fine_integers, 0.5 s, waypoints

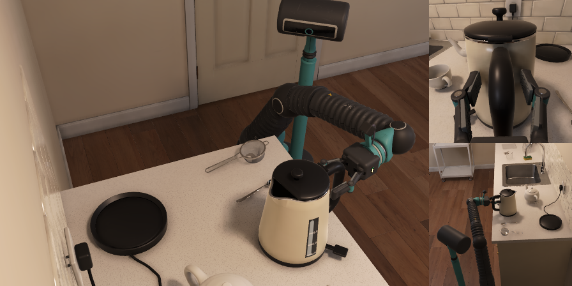R 554 356 1055, 84 -53 -9, -53 -85 0, 58. Camera 1349 449 1824, -69 -31 -65, -40 91 -1
55355,35573,105495,19931,-5712,18259,5813

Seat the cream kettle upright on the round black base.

55313,35553,105501,19934,-5707,18265,0
